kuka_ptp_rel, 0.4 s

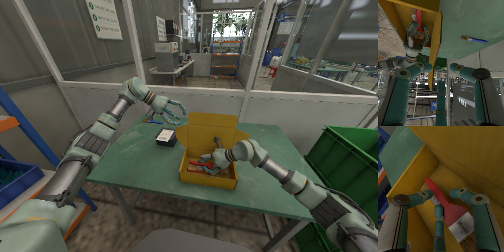R joints 60 26 -63 91 -121 69 -64, 564 25 46, 19 69 -70, 21 -72 -66, 34, tips 0 -27 146, 25 14 146, -19 5 142. L joints 76 33 -39 67 -114 107 44, 641 166 260, 19 -77 -62, 73 53 -44, 42, tips 0 29 147, 25 -14 146, -26 -15 147. Torso joints 304. Base. Camera 114 18 560, 83 16 -54, 19 -98 0

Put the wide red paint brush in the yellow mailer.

R: PTP_REL {A1 0.38, A2 0.06, A3 0.04, A4 0.29, A5 0.03, A6 0.36, A7 0.29}
R: GRIP(56.3)
R: SET_thumb({thumb_x 0.0, thumb_y -1.2, thumb_z 0.4})
R: SET_middle({middle_x -6.6, middle_y 7.4, middle_z 0.9})
L: PTP_REL {A1 0.05, A2 -0.06, A3 -0.05, A4 -0.21, A5 0.00, A6 0.01, A7 -0.12}
